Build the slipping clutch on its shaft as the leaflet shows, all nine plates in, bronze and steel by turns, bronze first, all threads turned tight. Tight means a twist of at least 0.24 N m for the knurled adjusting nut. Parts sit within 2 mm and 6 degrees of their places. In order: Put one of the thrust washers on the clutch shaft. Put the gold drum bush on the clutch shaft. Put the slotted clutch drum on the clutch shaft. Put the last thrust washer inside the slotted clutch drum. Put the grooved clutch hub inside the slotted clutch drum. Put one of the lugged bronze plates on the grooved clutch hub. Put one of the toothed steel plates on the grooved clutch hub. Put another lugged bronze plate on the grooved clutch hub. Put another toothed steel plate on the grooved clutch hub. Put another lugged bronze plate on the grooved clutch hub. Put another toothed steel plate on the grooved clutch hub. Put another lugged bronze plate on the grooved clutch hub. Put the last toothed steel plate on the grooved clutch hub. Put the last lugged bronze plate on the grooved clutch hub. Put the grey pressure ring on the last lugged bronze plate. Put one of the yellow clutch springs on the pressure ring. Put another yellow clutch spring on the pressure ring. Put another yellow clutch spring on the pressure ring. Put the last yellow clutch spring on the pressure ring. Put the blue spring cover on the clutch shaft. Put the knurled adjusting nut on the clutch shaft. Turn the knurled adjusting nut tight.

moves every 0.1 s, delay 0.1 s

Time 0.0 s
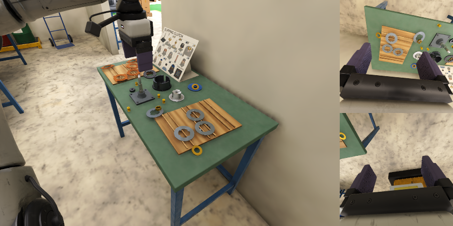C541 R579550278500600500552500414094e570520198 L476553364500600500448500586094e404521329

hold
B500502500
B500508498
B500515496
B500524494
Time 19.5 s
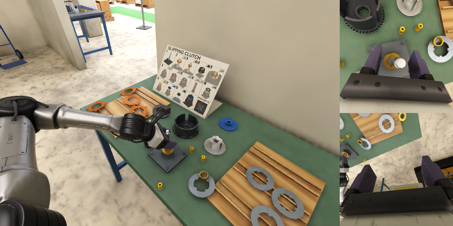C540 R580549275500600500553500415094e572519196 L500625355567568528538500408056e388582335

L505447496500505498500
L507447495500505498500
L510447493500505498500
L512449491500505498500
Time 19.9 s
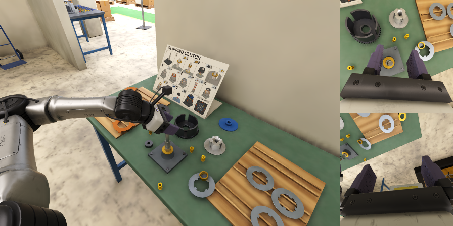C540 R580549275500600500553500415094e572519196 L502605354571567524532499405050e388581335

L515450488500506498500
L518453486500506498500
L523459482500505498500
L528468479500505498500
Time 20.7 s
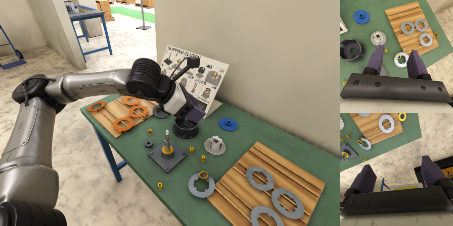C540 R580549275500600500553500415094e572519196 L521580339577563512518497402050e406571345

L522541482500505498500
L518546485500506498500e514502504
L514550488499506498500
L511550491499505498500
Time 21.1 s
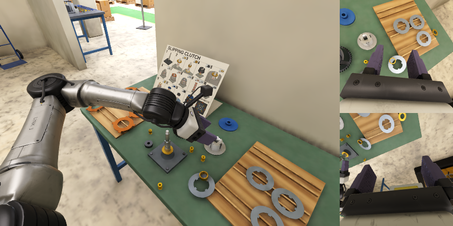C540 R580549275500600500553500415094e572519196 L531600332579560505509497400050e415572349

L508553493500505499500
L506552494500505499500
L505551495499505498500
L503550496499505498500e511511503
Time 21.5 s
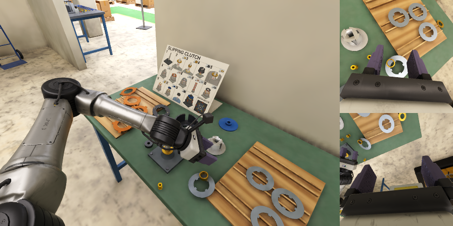C540 R580549275500600500553500415094e572519196 L534619329581559500502496400050e418576350

L501543497500505498500
L501534499500505498500
L500526500499505499500
L500519499499505499500
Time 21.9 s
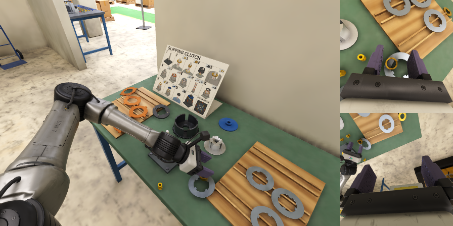C540 R580549275500600500553500415094e572519196 L534636328582557493495496400050e422580351

L500511499
hold
L500500500500500500500
hold
L500501501
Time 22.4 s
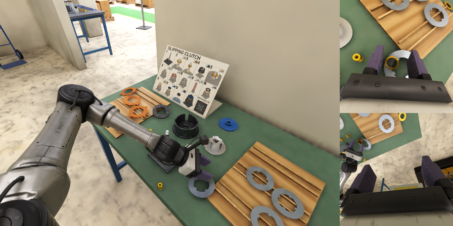C540 R580549275500600500553500415094e572519196 L534640328582556490491495401050e423582351

L500507502499500500500
L500513502498501500500
L500517501498501500500
L500518501e500514499
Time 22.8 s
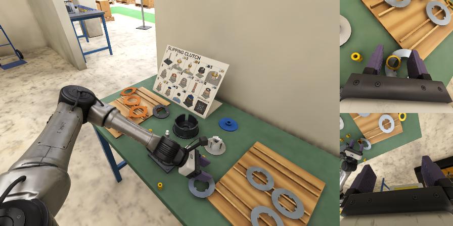C540 R580549275500600500553500415094e572519196 L534643329582556488490493401050e424583351

L500512500e499511499
hold
hold
L500500501500499500472
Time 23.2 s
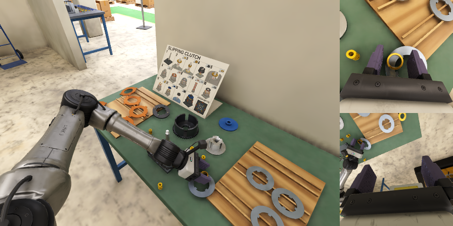C541 R580546279500600500552500415094e571516200 L534645333582556487489493401050e425584357

L500500500
L500500499500500500500
hold
hold
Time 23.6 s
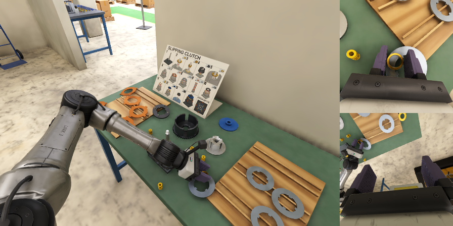C540 R580549275500600500553500415094e572519196 L534647329582556488491493401033e424587351

hold
L500498500
L500490500
L500480501500500501500
L499469502501500502500
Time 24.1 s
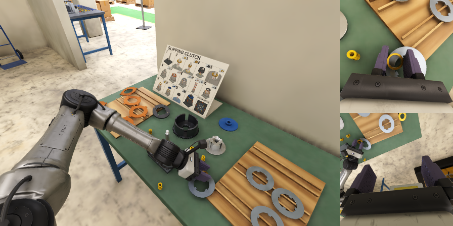C540 R580549275500600500553500415094e572519196 L535645329582556488491493401032e424585351

L498460503502500502500
L495452504502500503500
L491449506501500503500
L487448509501500503500
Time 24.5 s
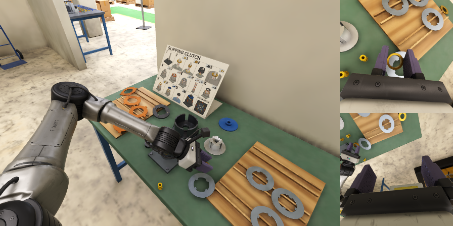C540 R580549275500600500553500415094e572519196 L533630330580559490491495401032e420578351

L483450512501500503500
L478454517502500503500
L472458521502500503500
L467467525501500503500
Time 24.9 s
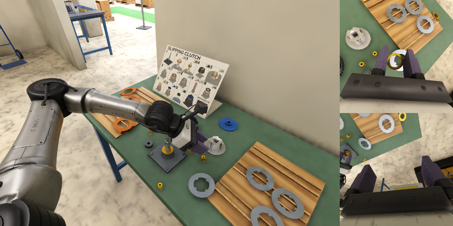C540 R580549275500600500553500415094e572519196 L525607336577563491492497400032e406575346

L463476529501500503500
L460489531501499503500
L460501531502499503500e470514481
L467515526502500503500e476514484
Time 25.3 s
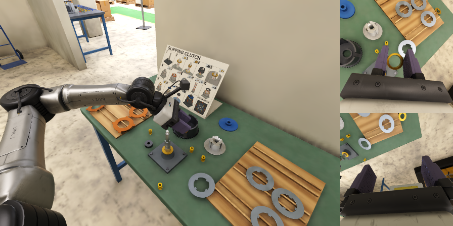C540 R580549275500600500553500415094e572519196 L509599347575566493492498400032e393578338

L476524519501500503500e485510489
L487526510501500503500e490504493
L494527505
L499528502501499501500
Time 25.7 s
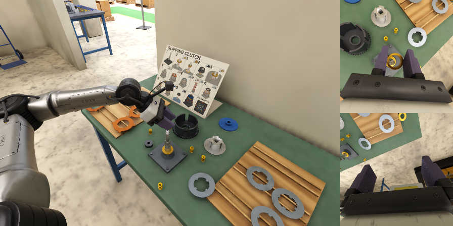C540 R580549275500600500553500415094e572519196 L500608354572569494492500400032e388581335

L500531501
L500530499
L499526500
L499515500
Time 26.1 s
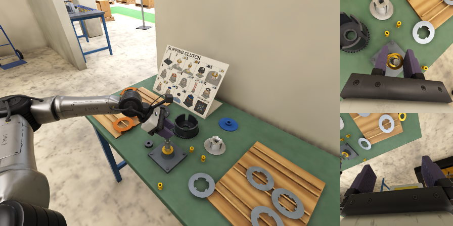C540 R580549275500600500553500415094e572519196 L500620354572569495493500400032e388581335

hold
L500500500
hold
hold
L500503500
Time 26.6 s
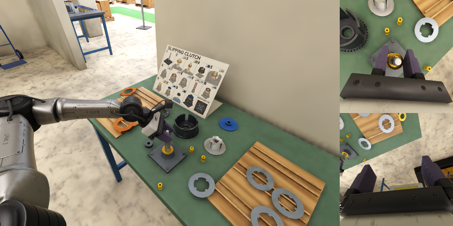C540 R580549275500600500553500415094e572519196 L500623354572569495493500400032e388581335

L500506500
L500507500
L500508500
L500520500
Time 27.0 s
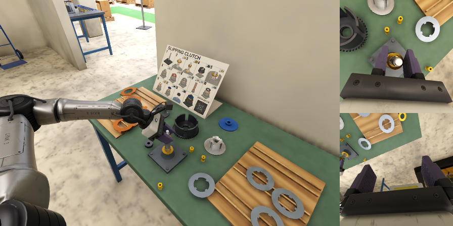C540 R580549275500600500553500415094e572519196 L500625354572569495493500400032e389581335

L500532500
L500532500
L499526500
L499516500
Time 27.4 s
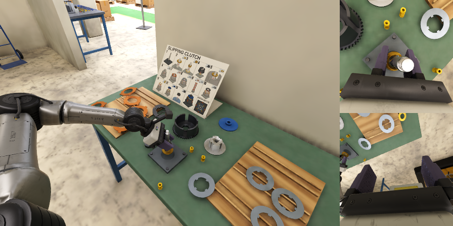C540 R580549275500600500553500415094e572519196 L500638354572569495493500400032e391580337

L500508500500500500510
hold
hold
hold
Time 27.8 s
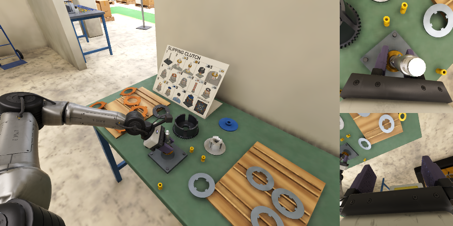C540 R580549275500600500553500415094e572519196 L500640354572569495493500400037e392580338

hold
hold
L500498500
L500491500
L500483500e496504496
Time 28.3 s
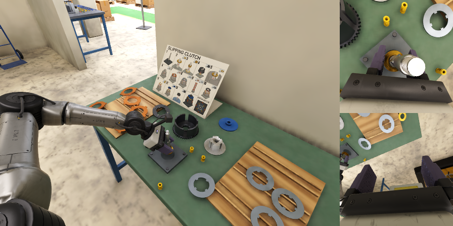C540 R580549275500600500553500415094e572519196 L500639354572569495493500400042e392580338

L500473501500499501500e493504495
L501464501500498501500e493503495
L501456502500496501500
L501450503500493502521
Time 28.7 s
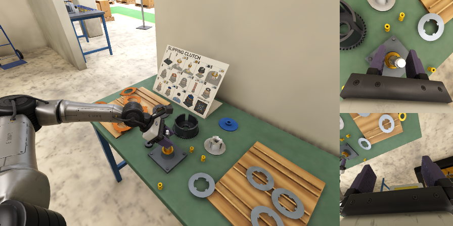C540 R580549275500600500553500415094e572519196 L500624354571570497496500400042e389581335

L502447504500492502500
L503445507500492502500
L505445509500493502500
L506445511500493502500
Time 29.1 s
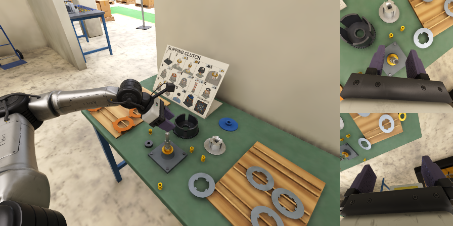C540 R580549275500600500553500415094e572519196 L501602357569573505507500400054e390579336

L508446514500493502500
L510449518500492502500
L514453524500492502500
L517458529500492502500
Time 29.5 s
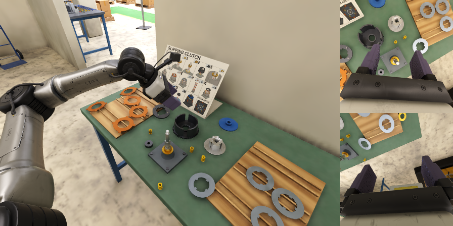C540 R580549275500600500553500415094e572519196 L504583363566574511517500401063e396576341

L519471533500493502500
L520485535500493502500
L520505536500492502500e524488508
L519522535500492502500
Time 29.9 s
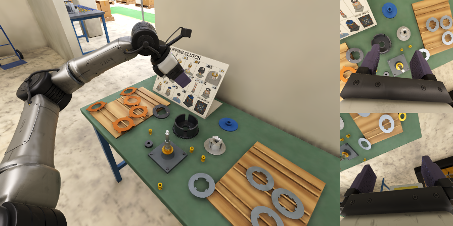C540 R580549275500600500553500415094e572519196 L513573379561577518528500404063e412568348

L517536531500492502500
L514546526499492502500
L511552521499492502500
L508554517500492502500
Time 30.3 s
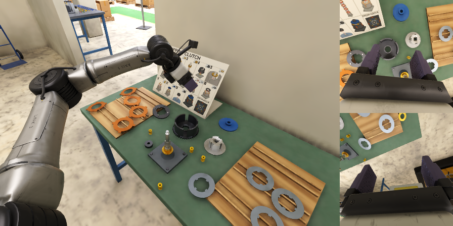C540 R580549275500600500553500415094e572519196 L518588389557579523538499407063e417568349

L506557513500492502500
L504557510500493501500e507507502
L503557507499493501500
L502554505499492502500
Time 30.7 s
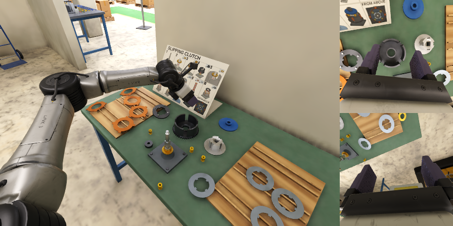C540 R580549275500600500553500415094e572519196 L521611395553580528548500412063e420571351

L500548503499492502500
L500538502499493502500
L499529501499493502500
L499521501499493502500
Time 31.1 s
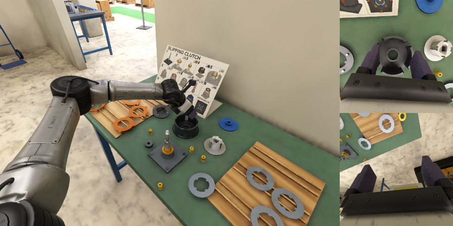C540 R580549275500600500553500415094e572519196 L521630396546582533558500419063e425575352

L499511500499495501500
L500504500500498500500
hold
hold
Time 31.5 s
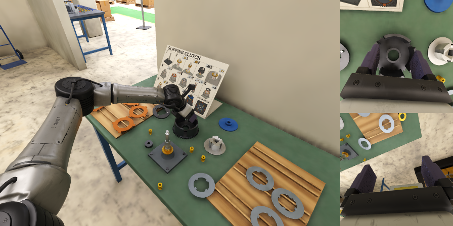C540 R580549275500600500553500415094e572519196 L521633396544583534562500421063e426576352

L500506499
L500513499
L500518499
L500518500500500500530
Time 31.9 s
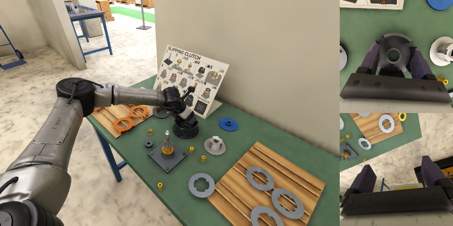C540 R580549275500600500553500415094e572519196 L521638396544583535562500421063e427577352

L500512500
hold
hold
hold
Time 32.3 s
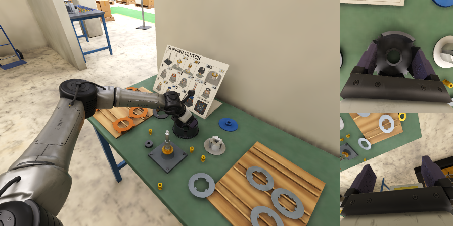C540 R580549275500600500553500415094e572519196 L521641396544583534561500421077e428578352

hold
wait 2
L500499500
Re500501500 L500492500e499494500
L500482500
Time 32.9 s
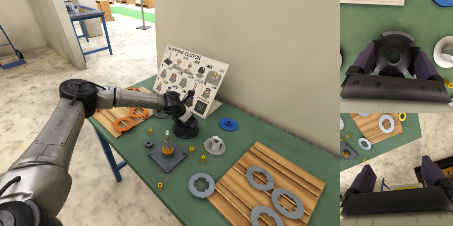C540 R580549275500600500553500415094e572519196 L521641396544583534562500421081e427578352

L500467500500504500500
L501454500500509499500
L500447497501512499500
L497444492501512499500
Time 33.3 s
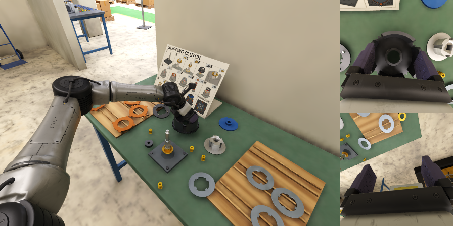C541 R580546279500600500552500415094e571516200 L521623399547583529552500415081e424571357

L494445486501512499500
L491446481500512499500
L488449476501512499500
L485453471501512499500
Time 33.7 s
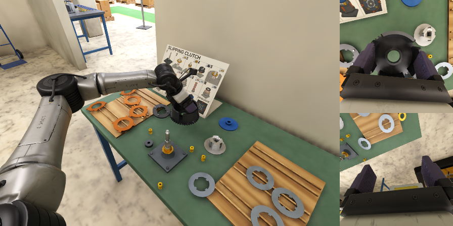C541 R580546279500600500552500415094e571516200 L517604391551584520537500407081e416569355

L482461465501512499500
L479467461500512499500
L477475458500512499500
L476483456501512498500
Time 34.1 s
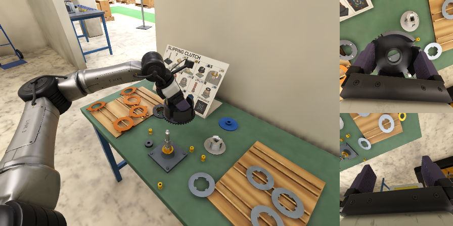C541 R580546279500600500552500415094e571516200 L510593378553584512523500403081e409569353

L478492459501512498500
L480500464500512499500
L487507476500511500500
L493512487500509500500
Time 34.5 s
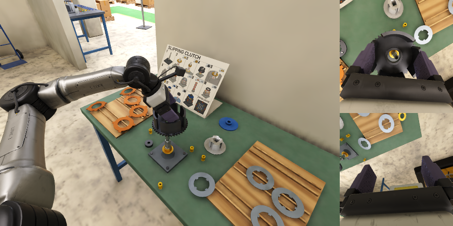C541 R579546279500600500552500415094e571516200 L501594361555583502505500400081e396573347

L497517496
L498521499
L499526500e495506497
L499529501
